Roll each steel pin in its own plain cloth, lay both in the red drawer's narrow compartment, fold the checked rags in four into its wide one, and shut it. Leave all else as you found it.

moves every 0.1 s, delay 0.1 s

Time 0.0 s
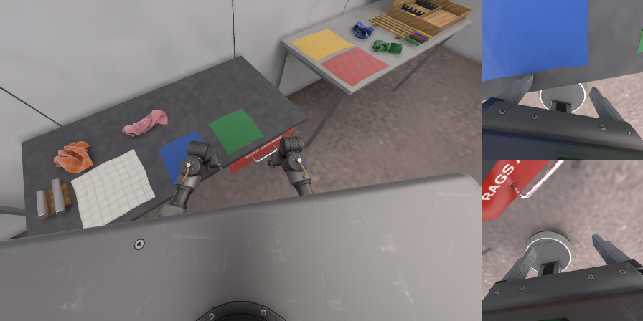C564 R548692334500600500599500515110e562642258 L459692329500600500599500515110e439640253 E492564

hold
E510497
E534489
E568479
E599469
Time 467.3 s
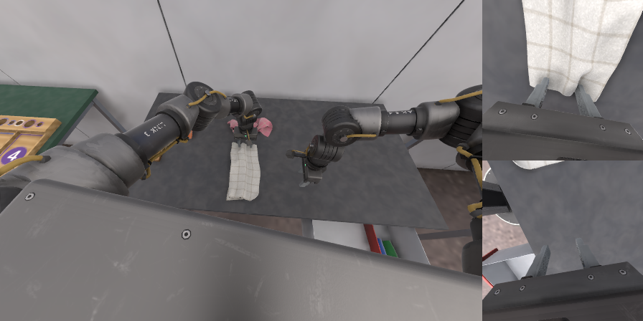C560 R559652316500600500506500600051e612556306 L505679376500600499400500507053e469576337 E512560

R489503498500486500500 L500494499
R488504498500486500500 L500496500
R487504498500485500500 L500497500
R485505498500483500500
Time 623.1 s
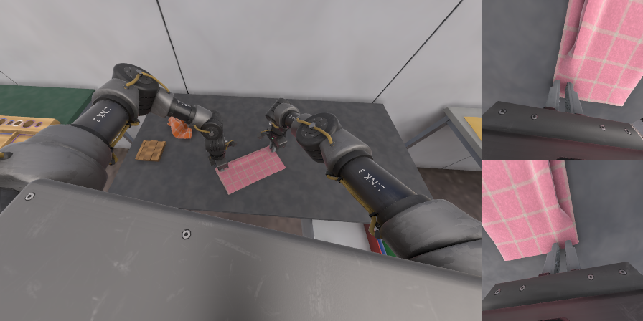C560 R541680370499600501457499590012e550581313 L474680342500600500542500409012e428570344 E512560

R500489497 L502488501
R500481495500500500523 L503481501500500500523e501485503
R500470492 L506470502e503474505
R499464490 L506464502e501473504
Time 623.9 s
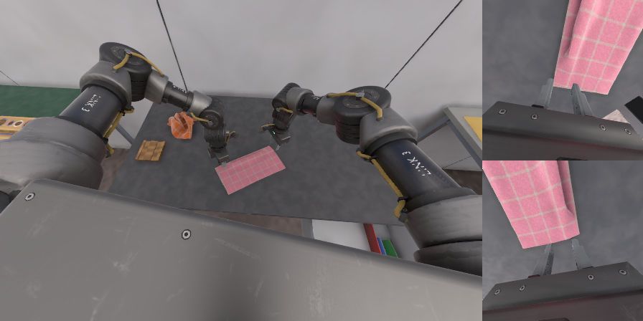C560 R540666367499600502457498590035e566567319 L477666343500600500542500409035e428559347 E512560

hold
R500500499
hold
hold
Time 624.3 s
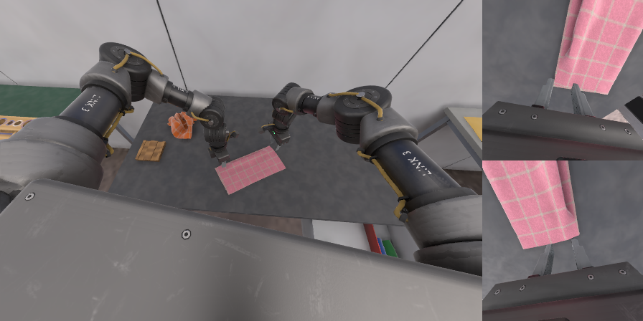C560 R540666367499600501457498590035e567567318 L477666343500600500542500409035e428560346 E512560

L500500499
hold
hold
hold
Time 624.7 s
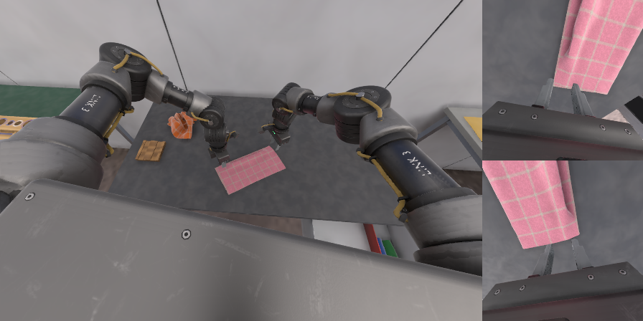C560 R540666367499600501457498590035e567567318 L477666343500600500542500409035e428560346 E512560

R500500491500507500503 L504500500500507500503
R499500483500515500506 L508500501500514500507
R498501478500519500500 L511501502500518500500
R498501478499519500504 L511501502500519500503
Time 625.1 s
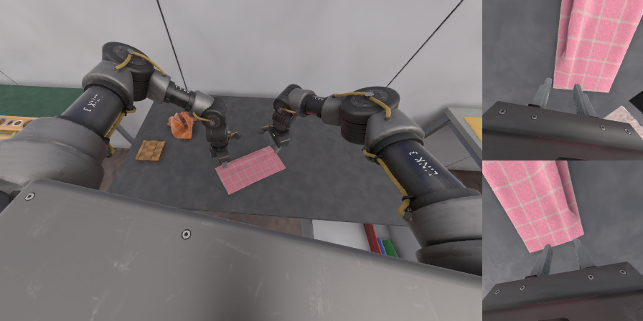C560 R540666362499600502472498596041e573568318 L479666343500600500529500404042e431559346 E512560

R497501478499519500500 L511501502500519500500
R496501479499519500503 L511501503500519500504
R496502480499519500500 L511502503500519500500
R496503481499518500503 L511503503500519500503
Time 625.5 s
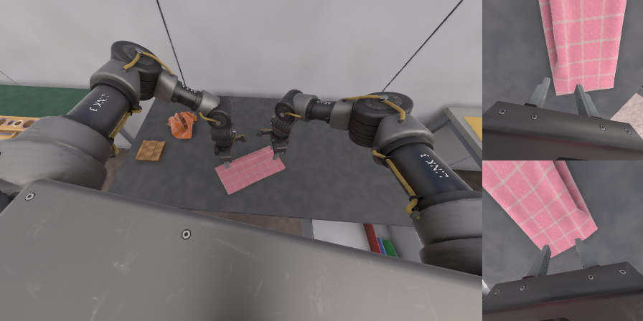C560 R538667354500600501497499600048e578570316 L484667345500600500503500400049e436559347 E512560

R496503481500519500500 L512503503501519500500
R495503481500519500504 L512503503500519500503
R495503482499519500500 L512502504500518500500
R495503483499518500500 L513502504500518500503e511504499
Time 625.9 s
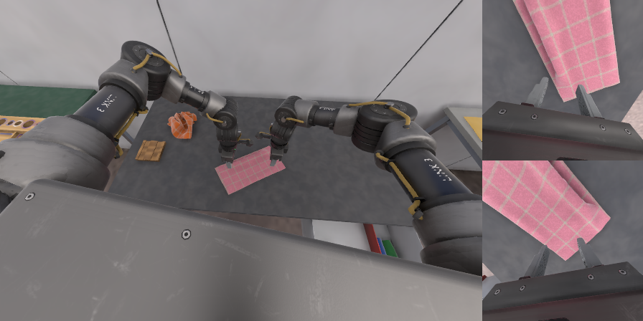C560 R536668347500600501523499597055e581574315 L488668346500600500478500403055e441559347 E512560

R494504484499518500500 L513503505500519500500
R493504485500519500505 L513504504500519500500
R491504486500520500500e499502500 L513504506501519500500e512505497
R491505485500519500500e496499501 L514505506501519499505e510509498
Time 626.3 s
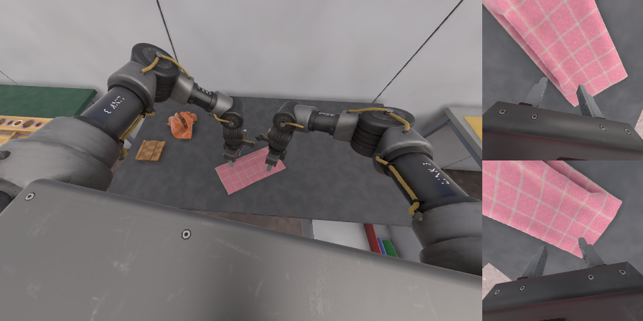C560 R534669341500600501547499589060e582577314 L493669348500600500454500411058e446561346 E512560

R489506486499519500500e495501501 L514506506500519499500e512509496
R488507487499519500505e495508498 L514507506500519500500
R486507487500519500500e493511498 L515507507500519500500
R486507487500519500500e491508499 L515507508500519500505e517506496
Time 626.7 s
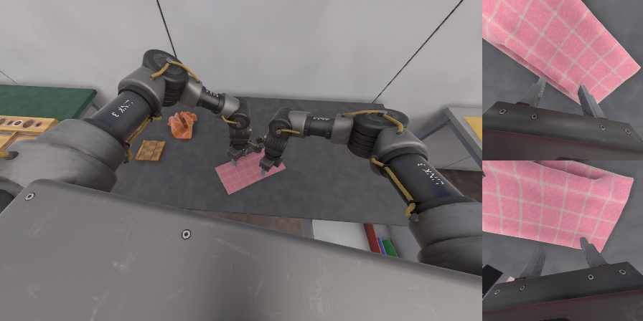C560 R529672335500600500568500574065e580579314 L499672350500600500433500426063e452563345 E512560

R485507488500519500500e489507499 L516507508500519500500e517507496
R485508490500518500500 L515507508501518500500e517507495
R489506493500512500500 L510505505501512500500e506511496
R496502497500505500503 L504502502e496516498
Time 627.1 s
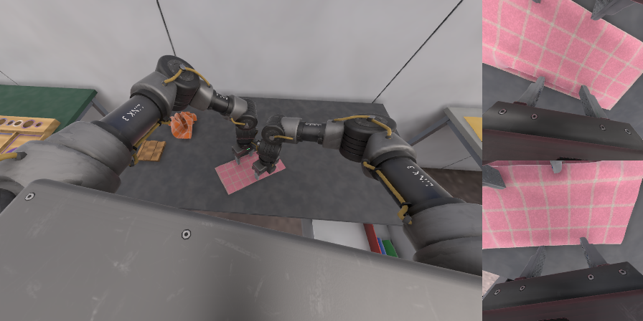C560 R524675332500600500583500556065e576582313 L504675353500600500417500443068e458566343 E512560

Le488520498
R500500500 L499500500500500500500e487523497
Le488523496
R498501499500502500500 L501502501500502500503e494520496
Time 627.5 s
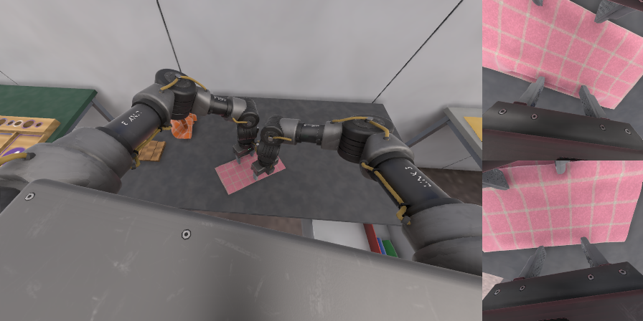C560 R524675331500600500583500556068e576582313 L504675353500600500417500444068e453575342 E512560

R492504496500509500500e494500501 L507504504500508500500e506511496
R488506493500513500500e488498502 L512506506500513500500
R491504495500510500500 L510504504500510500500
R497501498 L504502502
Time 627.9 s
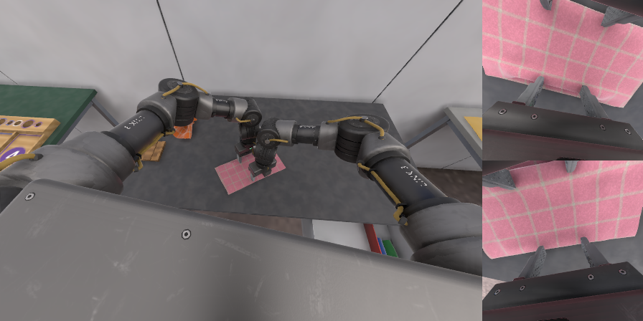C560 R520676330500600500589500545068e573582314 L507676355500600500411500455071e456577341 E512560

L500500500500501500497
L500500500500500500496
L500500500500500500509
hold
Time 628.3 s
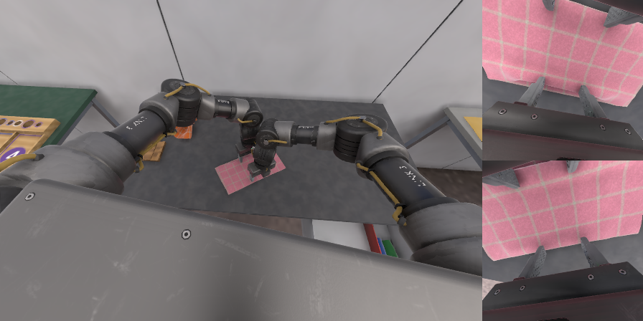C560 R520677330500600500590500545068e573582314 L507677355500600500411500455067e457577340 E512560

hold
R500503499 L500503498
R501506498 L500506497
R501506498 L500506498
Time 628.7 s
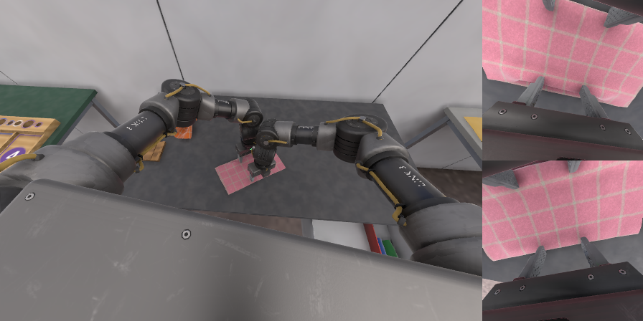C560 R521678329500600500589500545068e573583313 L508677355500600500411500455070e457578340 E512560

hold
hold
hold
hold
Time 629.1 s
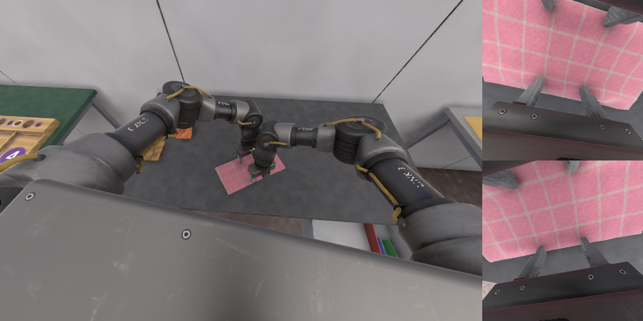C560 R521678329500600500590500545068e573583313 L507679354500600500411500455070e457579340 E512560

hold
hold
hold
R500503500 L500502500
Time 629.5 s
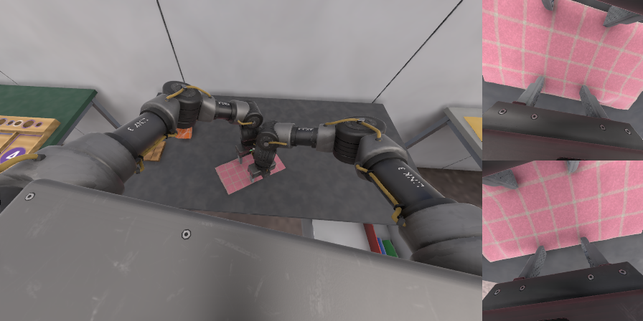C560 R521678329500600500589500545068e573583313 L507678355500600500411500455070e457579340 E512560

R500506500 L500505500
R500507500 L500506499
R500505500 L500505500
L499503500
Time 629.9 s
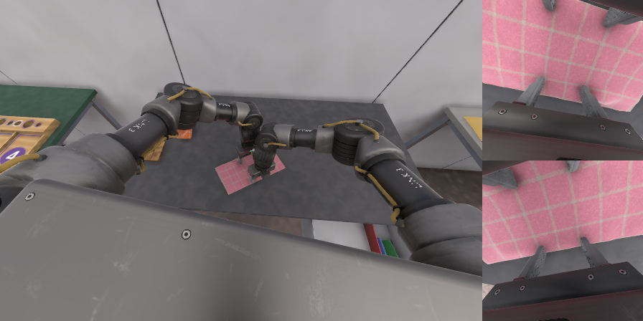C560 R521680329500600500589500545068e572584313 L508680355500600500411500455070e458580340 E512560

L499502500
R500501500
hold
hold
R500501500500500500495 L499501500500500500493
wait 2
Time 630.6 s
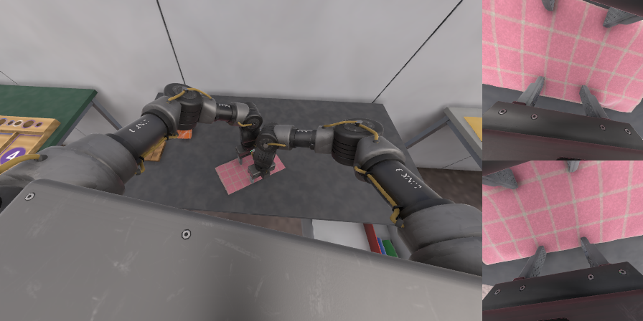C560 R521681329500600500589500545063e572585313 L507680355500600500411500455063e457580340 E512560

hold
R500501500
hold
R500501500500500500494 L500501500500500500494
hold
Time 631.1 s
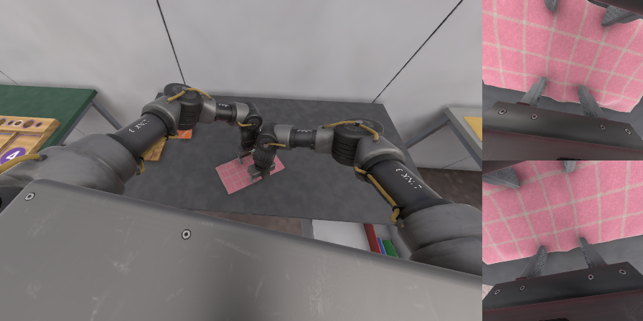C560 R521681329500600500589500545058e572585313 L507680355500600500411500455057e457580340 E512560

hold
hold
R500501500500500500494 L500501499500500500495
hold
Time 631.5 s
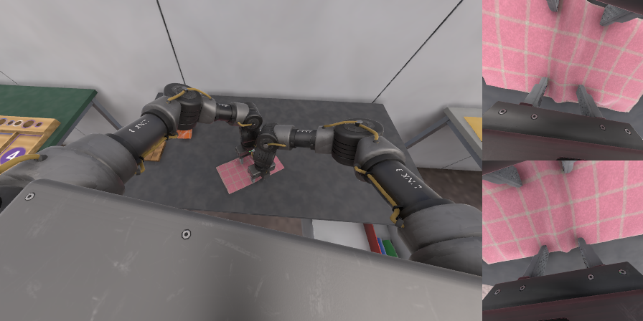C560 R521681329500600500589500545052e572585313 L507680355500600500411500455052e457580340 E512560

hold
hold
R500501500500500500494 L500501500500500500493
hold
